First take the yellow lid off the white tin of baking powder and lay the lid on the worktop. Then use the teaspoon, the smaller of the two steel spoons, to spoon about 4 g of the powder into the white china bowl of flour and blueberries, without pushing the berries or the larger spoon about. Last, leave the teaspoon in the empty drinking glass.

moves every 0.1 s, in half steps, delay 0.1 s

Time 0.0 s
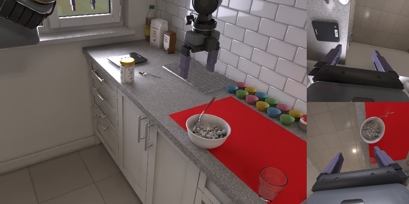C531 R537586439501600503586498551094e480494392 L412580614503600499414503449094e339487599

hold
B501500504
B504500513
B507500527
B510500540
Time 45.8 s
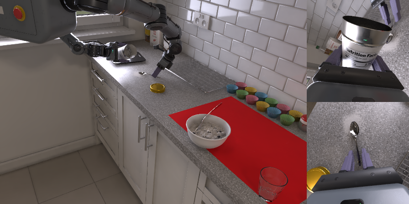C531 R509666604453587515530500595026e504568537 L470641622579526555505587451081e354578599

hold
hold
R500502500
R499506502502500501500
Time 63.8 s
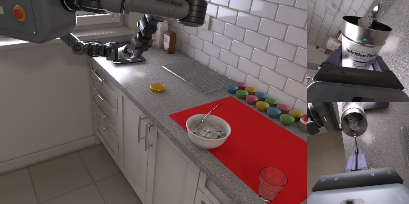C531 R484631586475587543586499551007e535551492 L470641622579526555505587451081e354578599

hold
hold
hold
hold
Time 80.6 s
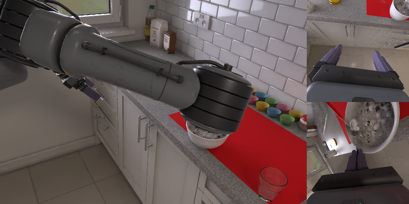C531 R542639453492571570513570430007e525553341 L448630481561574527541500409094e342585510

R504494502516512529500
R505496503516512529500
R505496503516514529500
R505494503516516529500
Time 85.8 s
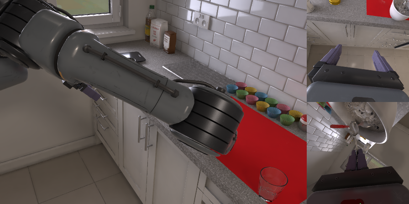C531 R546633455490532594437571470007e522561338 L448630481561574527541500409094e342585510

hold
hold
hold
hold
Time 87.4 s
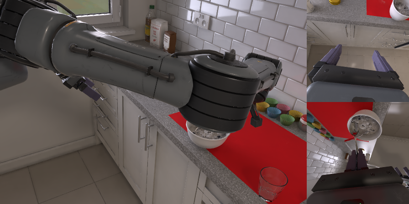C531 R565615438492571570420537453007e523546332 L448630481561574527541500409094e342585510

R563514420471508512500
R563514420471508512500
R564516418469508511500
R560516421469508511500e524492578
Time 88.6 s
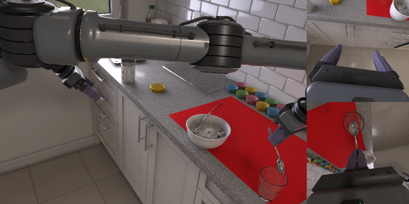C531 R592620401484593534410500456007e530542372 L448630481561574527541500409094e342585510

hold
hold
hold
R502500501
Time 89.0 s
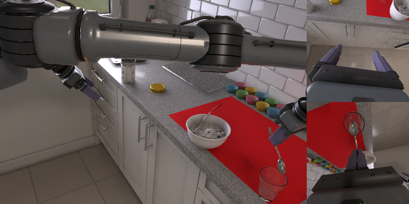C531 R592620401484593534410500456007e530542373 L448630481561574527541500409094e342585510

hold
R501500503
hold
hold
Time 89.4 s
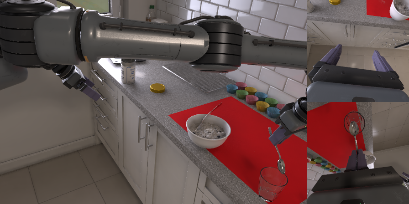C531 R593621401484593534410500456007e530542373 L448630481561574527541500409094e342585510

hold
hold
hold
hold
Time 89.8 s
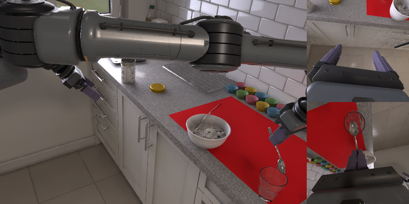C531 R593621401484593534410500456007e530542373 L448630481561574527541500409094e342585510

R501518498505500503500
R499538497510500503500
R497554496510500503500
R501560498507500504500
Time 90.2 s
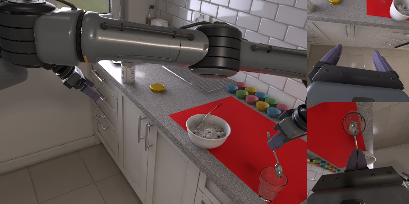C531 R592626401482591538410501456007e530545373 L447630481561574527541500409094e342585510

R502560501
R502556501503500499500
R503542499
R501528498
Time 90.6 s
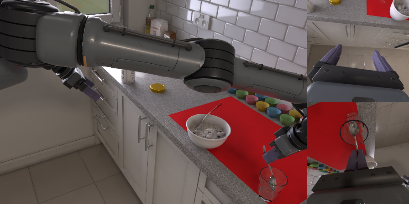C531 R592639401480589540410500456007e529553374 L447630481561574527541500409094e342585510

R502520501
R502518501
R500518500
R499516502
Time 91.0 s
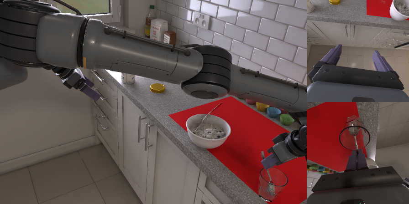C531 R592644401481589541410501456007e528557374 L448630481561574527541500409094e342585510

R499510502
R500504500500500500513
hold
hold
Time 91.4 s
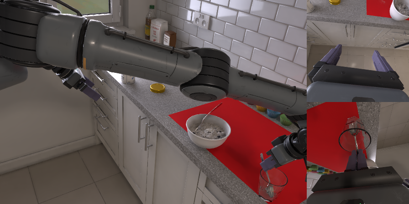C531 R592645401481589541410501456007e528558375 L448630481561574527541500409094e342585510

hold
hold
hold
hold
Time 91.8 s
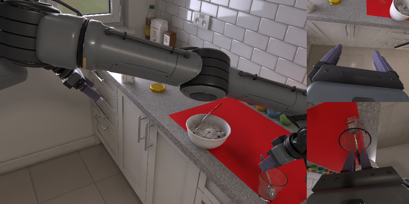C531 R592645401481589541410501456020e528558375 L448630481561574527541500409094e342585510

hold
hold
hold
hold
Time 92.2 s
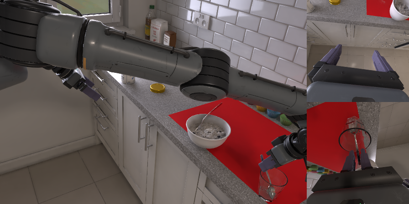C531 R592645401481589541410501456020e528558375 L448630481561574527541500409094e342585510

hold
hold
R504484493
R507466488
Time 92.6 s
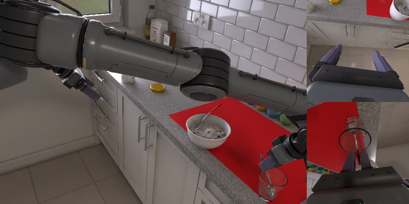C531 R592645401481589541410501456020e528558375 L447630481561574527541500409094e342585510

R509452482
R506448480498500499507
R494454477494498494500
R478464477488494493518e507454440
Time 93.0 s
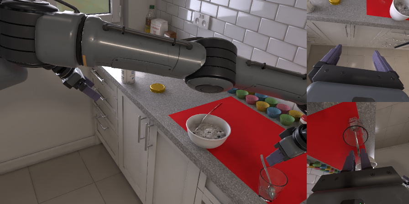C531 R594635397482590540410502456020e529552372 L448630481561574527541500409094e342585510

R466468478482490491500
R466466480480488487500
R469462477479488484510
R466464480480486483500
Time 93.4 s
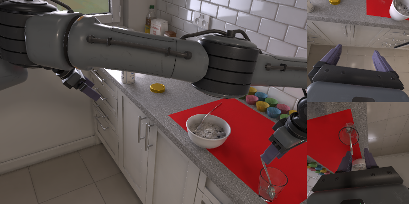C531 R587627392488596526414503449045e529543352 L448630481561574527540500409094e342585510

R460466477478486482508
R462470478479488484500
R468474483481490488504
R477480488487492491500
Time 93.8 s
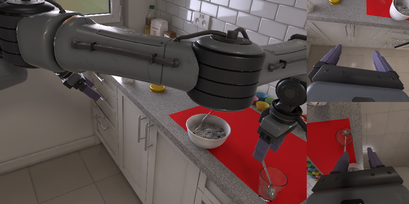C531 R580620387500600510420506441060e525539336 L448630481561574527540500409094e342585510

R484488492492496494500
R491496495496498498500
hold
hold
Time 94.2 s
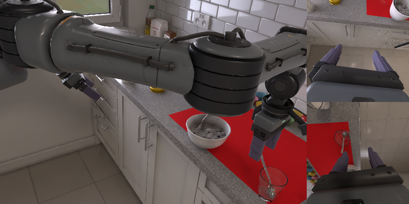C531 R577618385504600505422506438060e523539332 L447630481561574527541500409094e342585510

hold
R500500500
hold
hold
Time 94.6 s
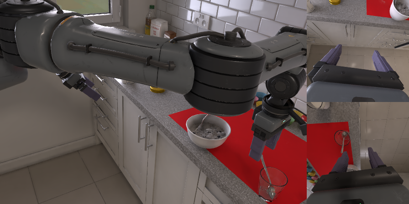C531 R577618385503600505422505438060e523539332 L448630481561574527541500409094e342585510

hold
hold
hold
hold
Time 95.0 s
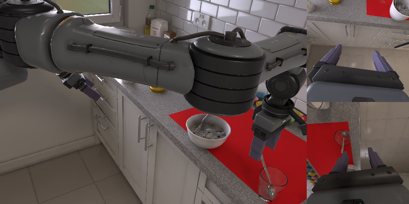C531 R577618385503600505422505438060e523539332 L448630481561574527541500409094e342585510

hold
hold
hold
hold
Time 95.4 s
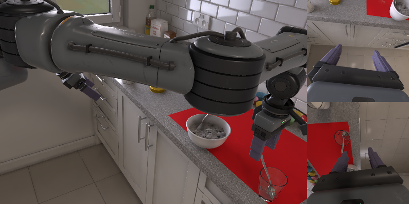C531 R577618385503600505422505438060e523539332 L448630481561574527541500409094e342585510

hold
hold
hold
hold
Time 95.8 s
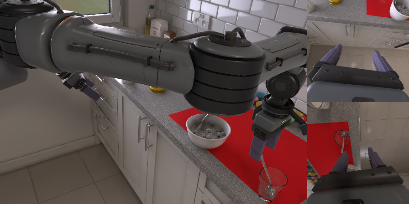C531 R577618385503600505422505438060e523539332 L448630481561574527541500409094e342585510

hold
hold
hold
hold
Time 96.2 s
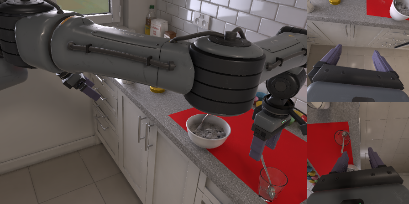C531 R577618385503600505422505438060e523539332 L448630481561574527541500409094e342585510

hold
hold
hold
hold
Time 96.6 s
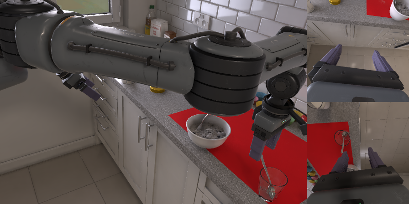C531 R577618385503600505422505438060e523539332 L448630481561574527541500409094e342585510

hold
hold
hold
hold
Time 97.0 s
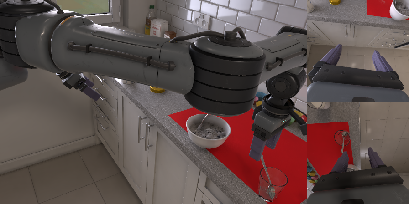C531 R577618385503600505422505438060e523539332 L448630481561574527541500409094e342585510

hold
hold
hold
hold
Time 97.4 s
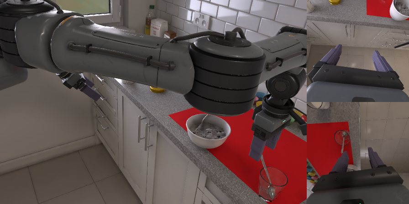C531 R577618385503600505422505438060e523539332 L448630481561574527541500409094e342585510

hold
hold
hold
hold
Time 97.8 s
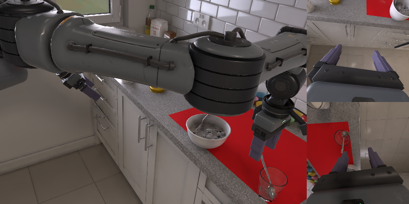C531 R577618385503600505422505438060e523539332 L448630481561574527541500409094e342585510

hold
hold
hold
hold
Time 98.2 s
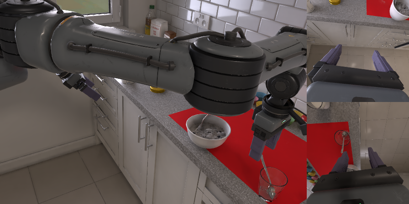C531 R577618385503600505422505438060e523539332 L448630481561574527541500409094e342585510

hold
hold
hold
hold
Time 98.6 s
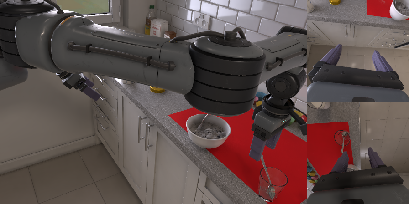C531 R577618385503600505422505438060e523539332 L448630481561574527541500409094e342585510

hold
hold
hold
hold
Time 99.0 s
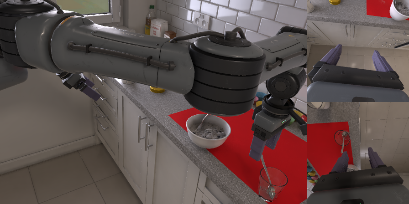C531 R577618385503600505422505438060e523539332 L448630481561574527541500409094e342585510

hold
hold
hold
hold
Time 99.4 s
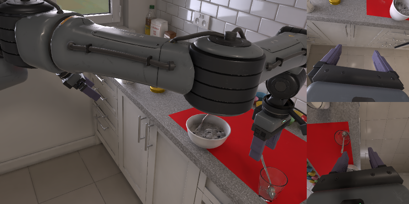C531 R577618385503600505422505438060e523539332 L448630481561574527541500409094e342585510

hold
hold
hold
hold
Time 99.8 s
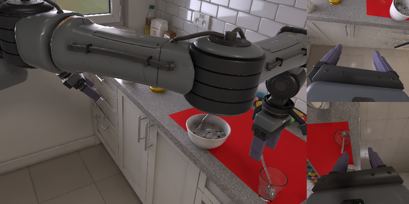C531 R577618385503600505422505438060e523539332 L448630481561574527541500409094e342585510

hold
hold
hold
hold
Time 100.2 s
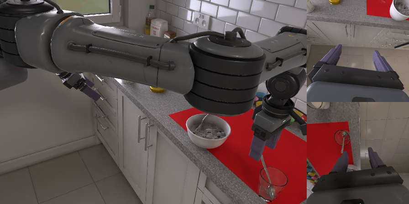C531 R577618385503600505422505438060e523539332 L448630481561574527541500409094e342585510

hold
hold
hold
hold
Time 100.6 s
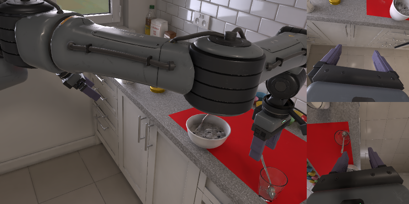C531 R577618385503600505422505438060e523539332 L448630481561574527541500409094e342585510

hold
hold
hold
hold
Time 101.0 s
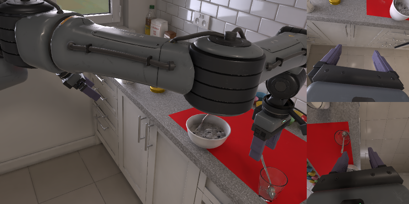C531 R577618385503600505422505438060e523539332 L448630481561574527541500409094e342585510

hold
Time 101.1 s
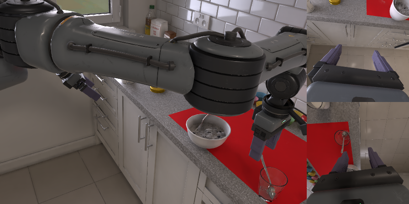C531 R577618385503600505422505438060e523539332 L448630481561574527541500409094e342585510

hold
hold
hold
hold
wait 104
done
